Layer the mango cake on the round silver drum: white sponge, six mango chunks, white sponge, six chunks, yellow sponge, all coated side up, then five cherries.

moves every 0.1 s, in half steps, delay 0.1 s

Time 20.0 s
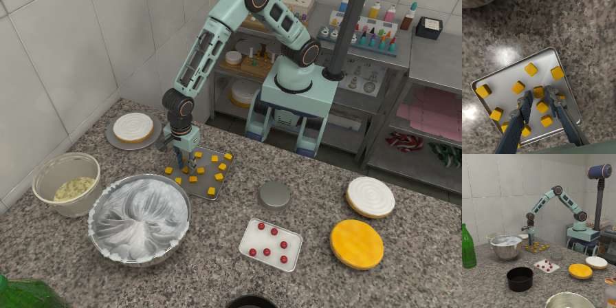C549 R470719422500600500411500546033e516593471

R500502500
R500500500500500500485
hold
hold
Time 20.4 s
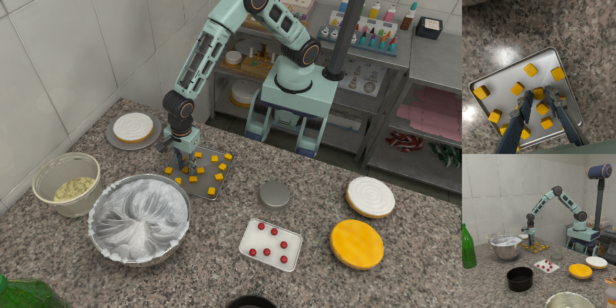C549 R470720422500600500411500546033e516594471

hold
hold
R500490500
R498476500
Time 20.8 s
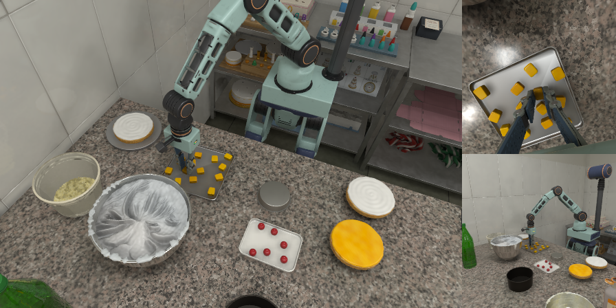C549 R470720422500600500411500546019e516594471

R494460504
R491452509
R489460511
R489474509
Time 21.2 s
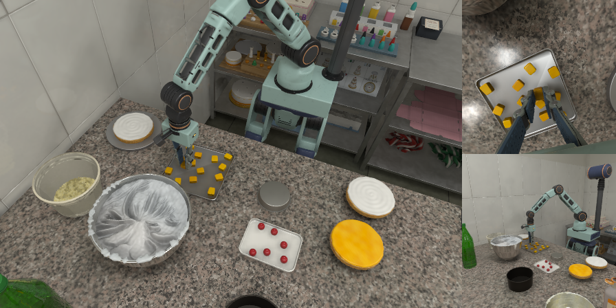C549 R469712423500600500411500546019e518591474

R494488504
hold
hold
R489500509
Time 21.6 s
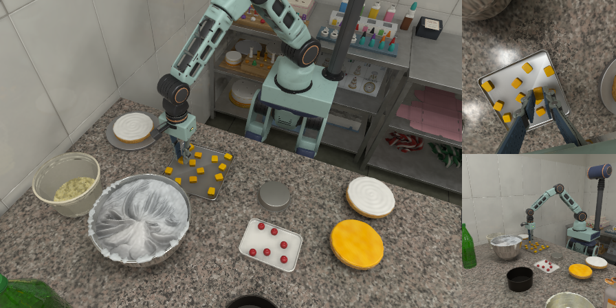C549 R468709424500600500411500546019e519589475

R475498520500502500500
R456496535
R441494548500502500500
R423492559500504500500e464516532
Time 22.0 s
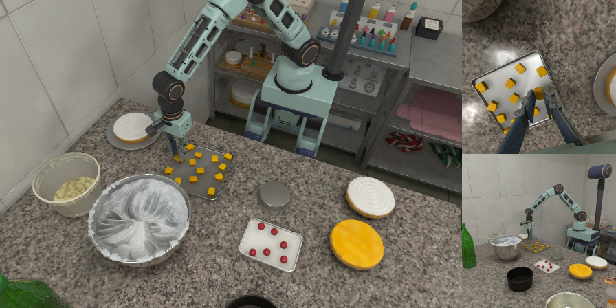C549 R462708428500600500412500547019e517590477

R416492567500504500500
R414492569500504500500
R414490569500504500500
R414492567
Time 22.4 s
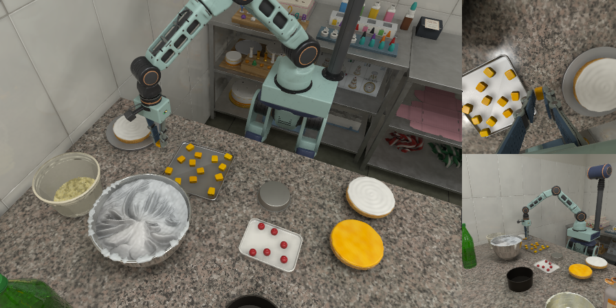C549 R444706442500600500413500549019e509594484

R410492570500504502500
R412492567
R414492567500504500500
R418496565500504500500
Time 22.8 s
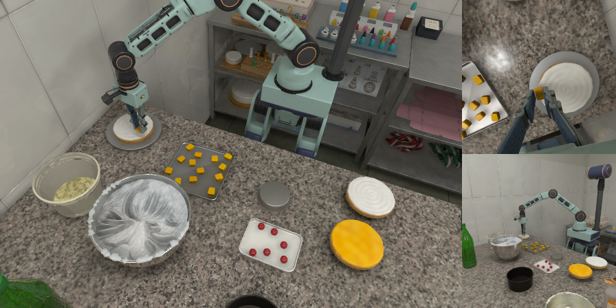C549 R425704457500600500414500551019e500602490

R423500559
R441512548502502502500
R458528535
R477538517500502502500
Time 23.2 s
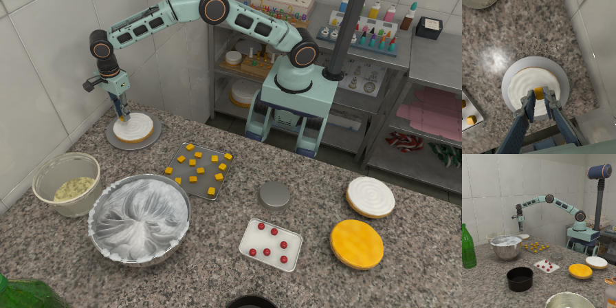C549 R409704470501600500415501553019e490615494

R490538507
R498526500
R498516500
hold
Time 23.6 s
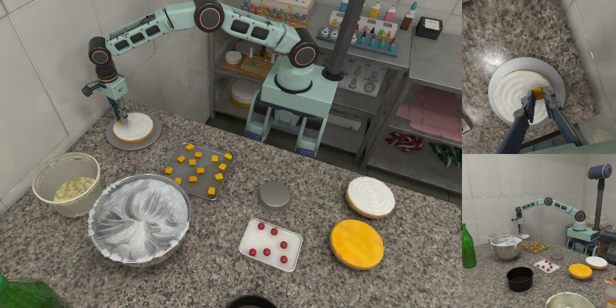C549 R406712472500600500416500554019e487621494

hold
hold
R500500500500500500510
hold
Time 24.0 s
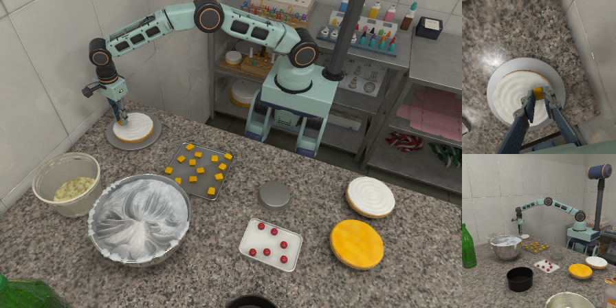C549 R405713472500600500416500554019e487621494

hold
hold
R500498498
R500486498
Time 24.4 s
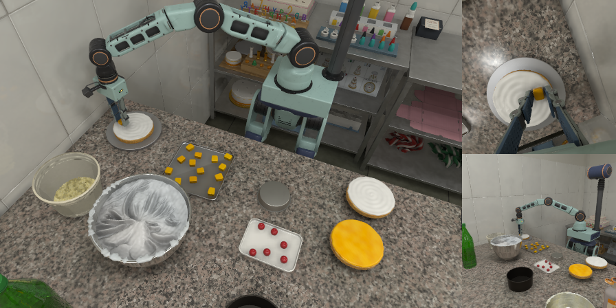C549 R405713473500600500416500554029e487621494

R502472498
R510456495500498500500
R521448491500496500500
R545456479500494500500
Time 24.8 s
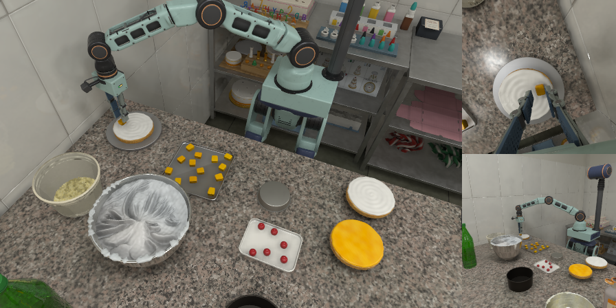C549 R407705472500600500415500553029e489618494

R568474470500490500500
R586492461500486500500
R596504456500484498507
R599512454500484498500
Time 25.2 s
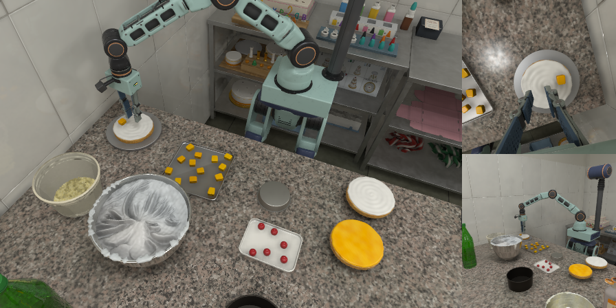C549 R423701465499600500411499546029e499602494

R601514454500484498500
R601512454500484498500
R601510454500484498500e544462493
R599512454500484498500e542468493
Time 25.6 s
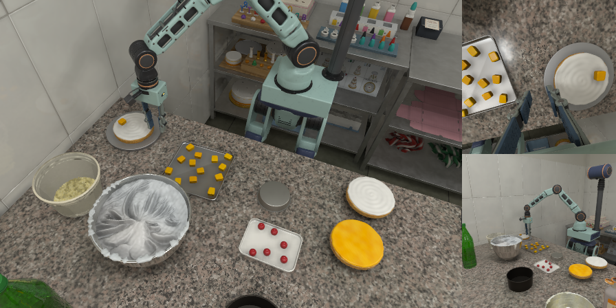C549 R445704455499600500406499534036e510590491

R600512456500484498500e541472487
R599512454500486498500e539474486
R596512456500486498500e535480486
R582516461500486498500e527488484
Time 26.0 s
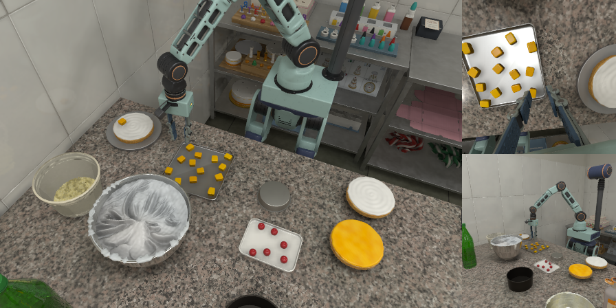C549 R467707445500600500403500523036e520583489

R560518472500490500500e515494487
R537518484500494500500
R519514491
hold
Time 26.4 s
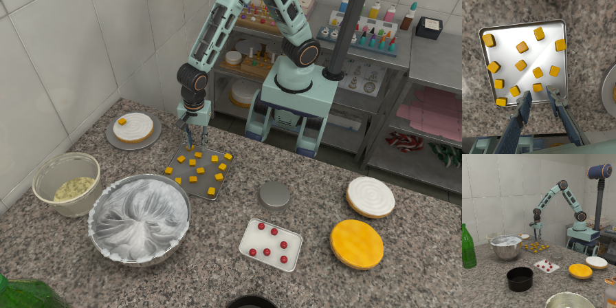C549 R479710439499600500401499517036e524581486

R500502500500500498500
hold
hold
R500510498
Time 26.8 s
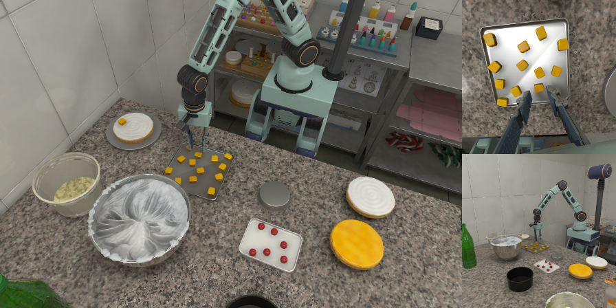C549 R479711439500600500401500516036e524582486

R500520500500502500500
R500532500
R500540500500502500500
R500534500
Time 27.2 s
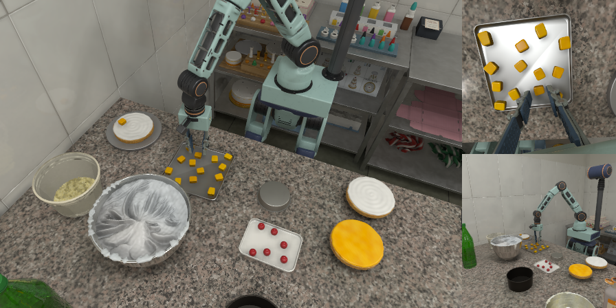C549 R479716439500600500402500517036e522583484

R500522500
hold
R500504500
R500500500500500500485
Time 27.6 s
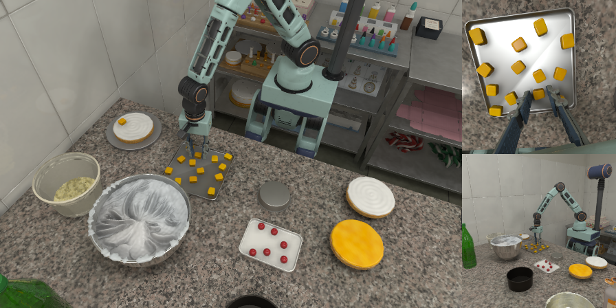C549 R479720439500600500402500518036e519586482

hold
hold
hold
hold
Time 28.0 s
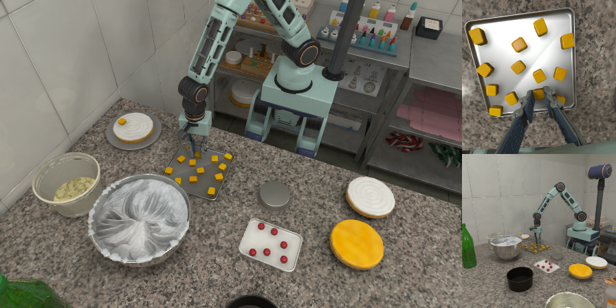C549 R479720439500600500402500518022e519586482

R500490500
R498476502
R494460504
R488452505
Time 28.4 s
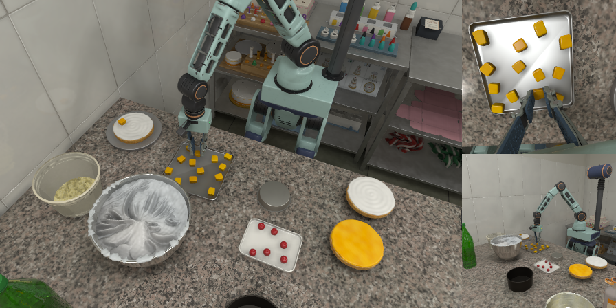C549 R479717439500600500402500518022e521585483

R484460507
R486474507
R494488502
R498496500
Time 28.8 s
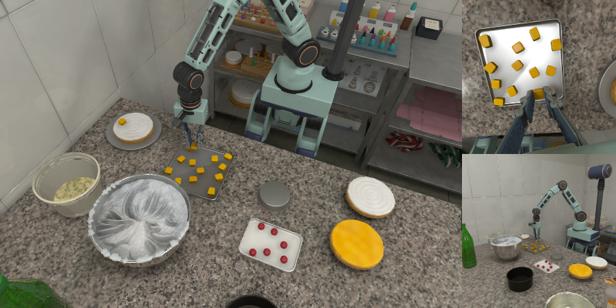C549 R476709441500600500402500518022e523582487

hold
hold
R484498505500502500500
R465496512
R437494522500504500500
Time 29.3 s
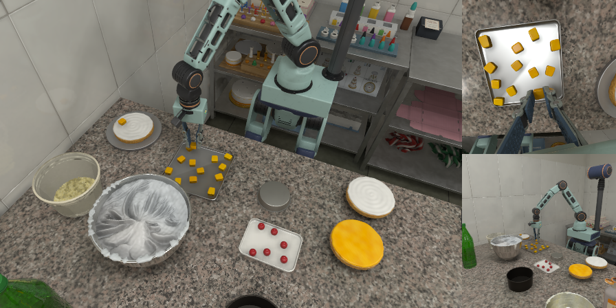C549 R475709441500600500402500518022e523582487

R415492527500508500500
R402492532500508500500
R396492534500508502500
R392490537500508502500
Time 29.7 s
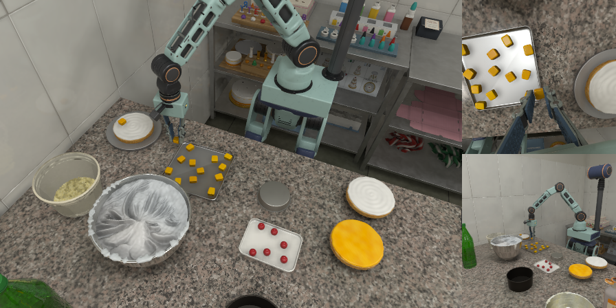C549 R458707446501600500403501523022e515587489

R396488534500508502500
R394490535500508502500
R394490537500508502500
R396492534500508500500
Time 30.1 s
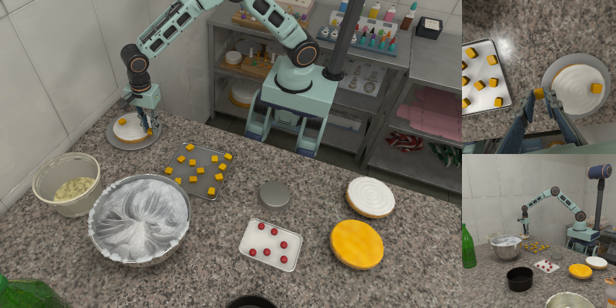C549 R434704454500600500404500529022e504597490

R400492532500508502500
R417506525500506502500
R437520520500504502500
R463536512
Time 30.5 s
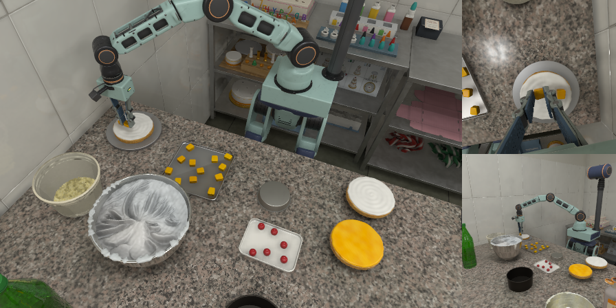C549 R413704461501600500406501534022e492612491

R484542505
R496532498
R500520498
hold
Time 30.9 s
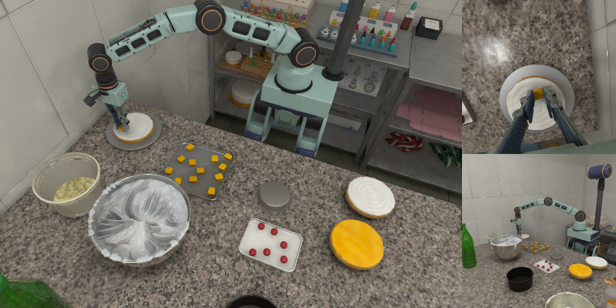C549 R408711463501600500406501535022e488621490

hold
hold
R500500500
R500500500500500500510
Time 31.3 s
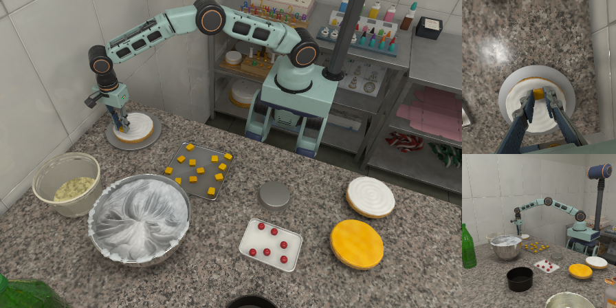C549 R408712462500600500406500535022e488620490

hold
hold
hold
R500498500
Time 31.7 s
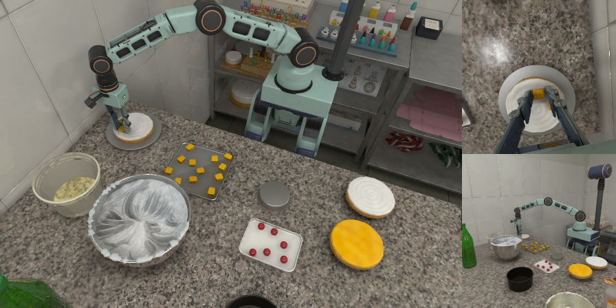C549 R408712462500600500406500535032e488620490

R500484500
R502466498
R509448491
R523444483500498500500
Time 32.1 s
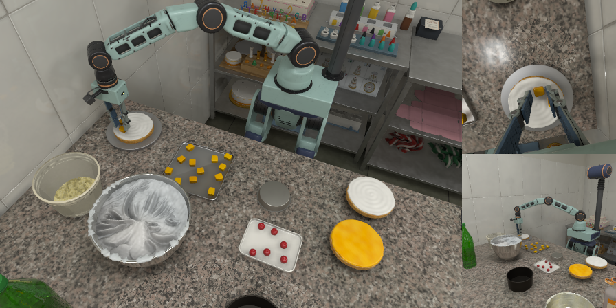C549 R409707462500600500406500535032e489619490

R546460467500494500500
R567484450500492500500
R580500439500490500500e539446490
R586508435500488500504
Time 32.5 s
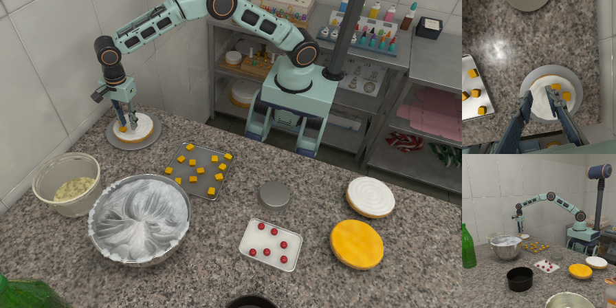C549 R420700453499600500405499531032e496607489

R588512435500488498500
R590512432500488498500
R586512433500488498500
R588512433500488500500
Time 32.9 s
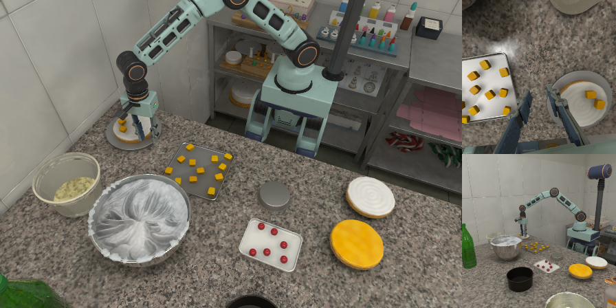C549 R440703439500600500402499522036e505598485

R588512435500490500500
R588512435500490498500
R586512435500488498500
R586512435500488498500
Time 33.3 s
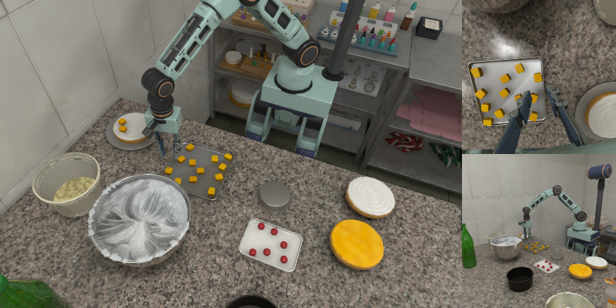C549 R460706425500600500401500513036e513593479

R577514441498490500500
R563520452498492500500
R542520469
R519516485500498498500
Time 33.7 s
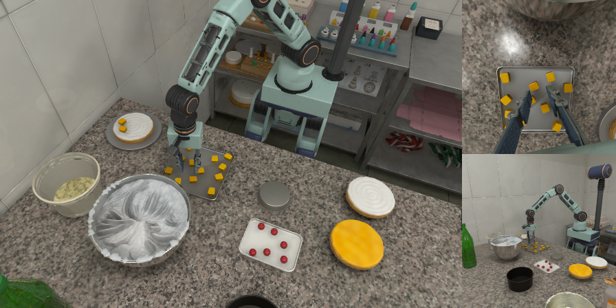C549 R475709413499600500400499506036e519591472

R506510496
hold
hold
hold
R500506500500494500500
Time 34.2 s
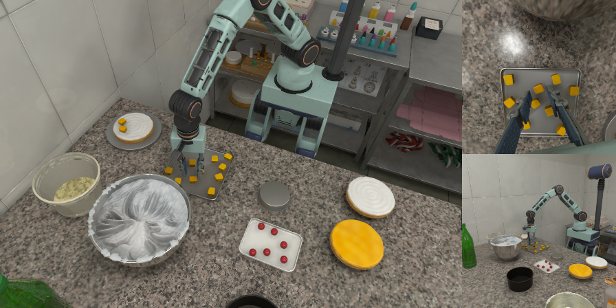C549 R477711412500600500400500506036e519592471

R502516500500490500500
R502530500500490500500
R500538500500490500500
R500534500
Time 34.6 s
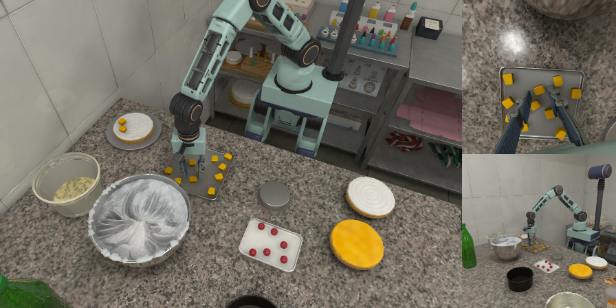C549 R477715412500600500400500500036e517594470

R500524500
R500512500
hold
hold
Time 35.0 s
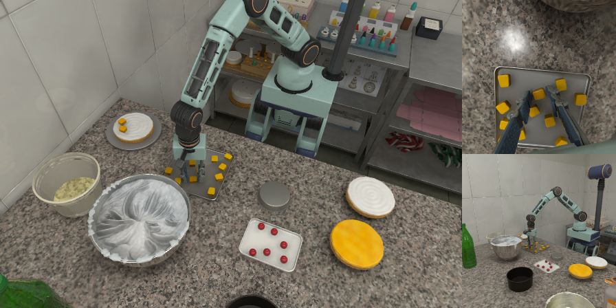C549 R477720412500600500400500498036e516596469

R500500500500500500485
R500500500
hold
hold
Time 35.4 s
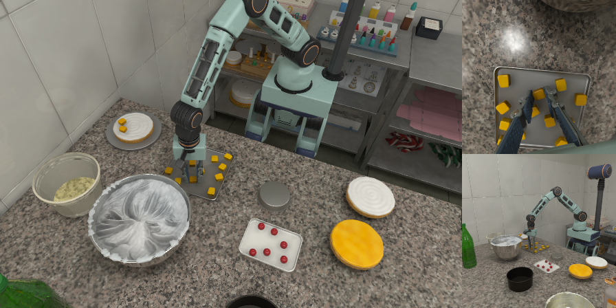C549 R477720412500600500400500498023e516596469

R500494500
R500484500
R496468502
R493454508
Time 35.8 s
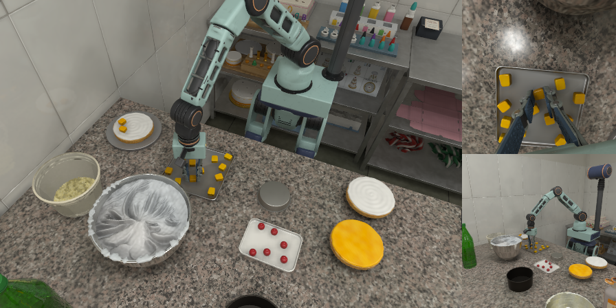C549 R477718412500600500400500497023e516595469

R489454511
R489466511
R490482507
hold
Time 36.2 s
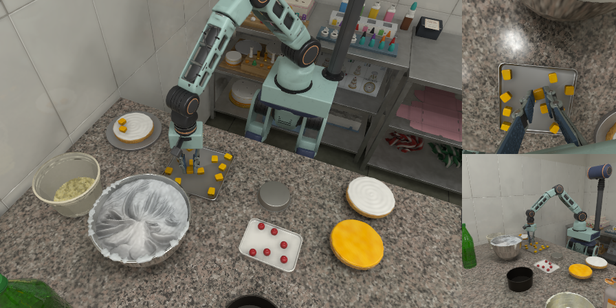C549 R475709414500600500400500498023e518592473

hold
hold
hold
R489498511500506500500
R471496524500514500500
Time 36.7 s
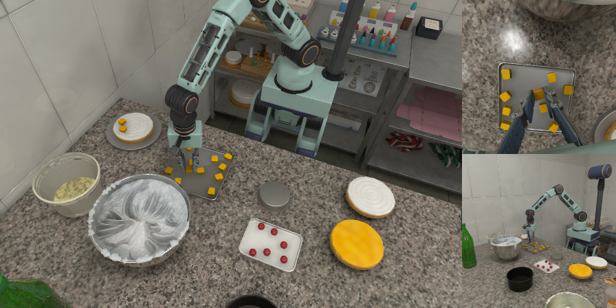C549 R474709414500600500400500498023e518591473

R452494541500526500500
R439494554500534500500
R431492558500538500500
R427490559500538500500
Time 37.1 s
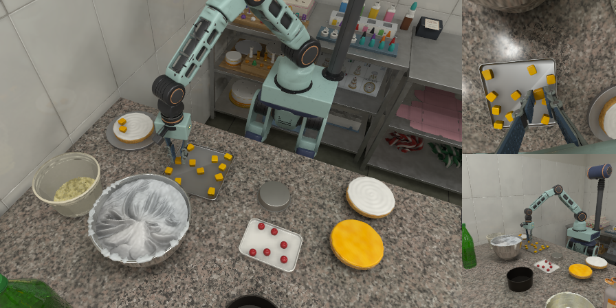C549 R463707424500600500402500519023e516592476

R429490558500538502500e475510524
R430492560500538502500
R430492560500538500500
R429492558502538500500
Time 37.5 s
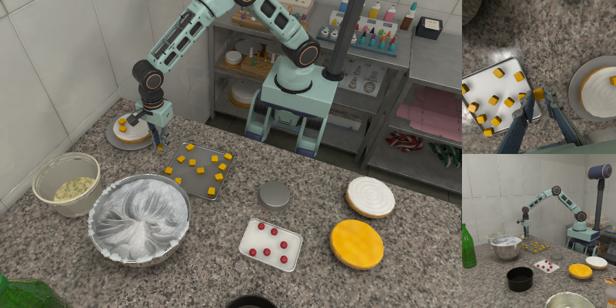C549 R447705437500600500412500547023e511594481

R427492559502538502500
R429490558500538502500
R431490558500538500500
R431494558500538500500
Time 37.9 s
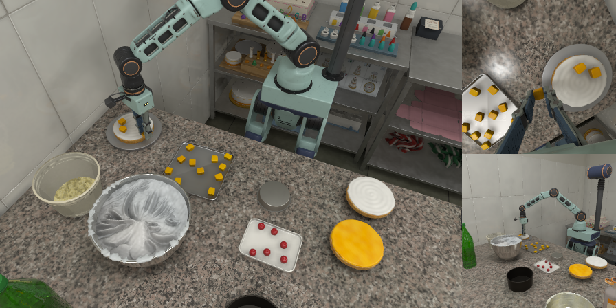C549 R431703449500600500429500570023e505598484

R437504550500532502500
R452516539500526502500
R472534526500516502500
R489546509500506502500
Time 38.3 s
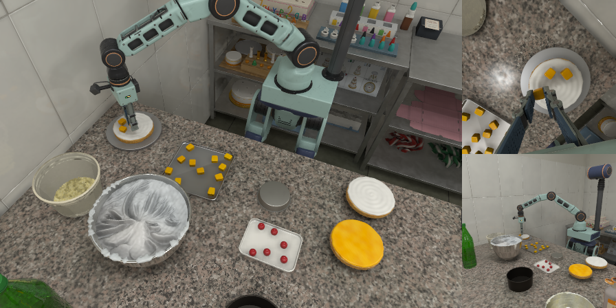C549 R419705460500600500447500585023e498606487

R498536500
R500522498
R502510500500500500500
hold
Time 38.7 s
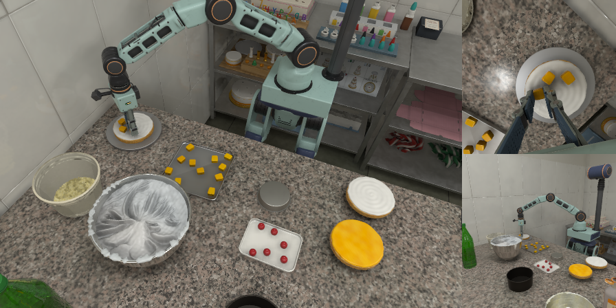C549 R419712460500600500448500585023e496609486

hold
hold
R500500500500500500510
hold
hold
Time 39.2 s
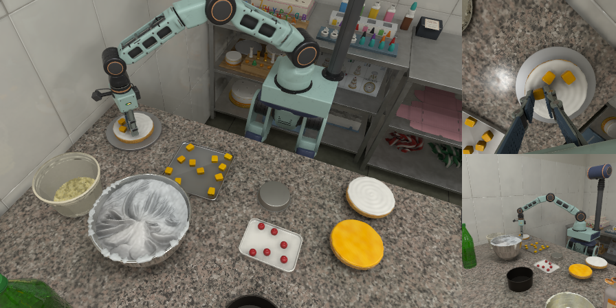C549 R419712460500600500448500585025e495609486

hold
R500494500
R500482500
R504468498
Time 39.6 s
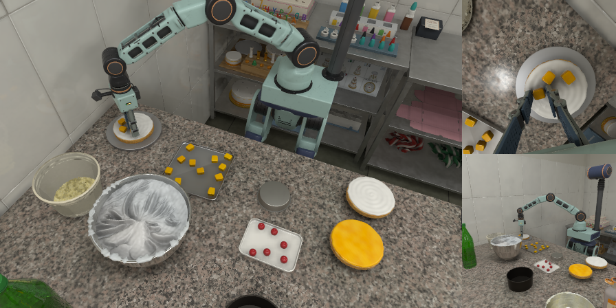C549 R419712460500600500448500585033e496609486

R512456493500502500500
R525454484500508500500
R545462475500512500500
R564478466500516500500
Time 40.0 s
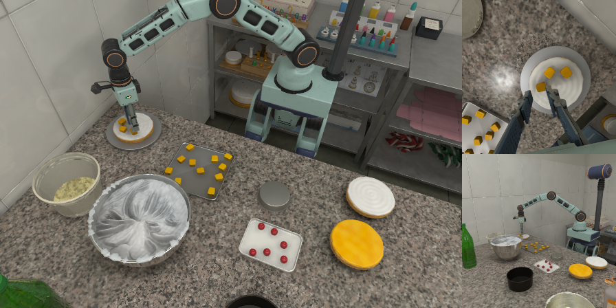C549 R421704458500600500450500587033e499604486

R582496457500520500500
R593510450502524498503
R595514448502526498500
R593516448500526500500
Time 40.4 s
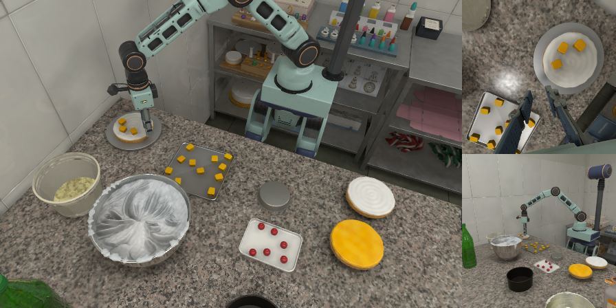C549 R439702449500600500463500593033e510594482

R595516448500524500500
R593516450500524498500
R591518450500524498500
R580518457500520500500e531486484
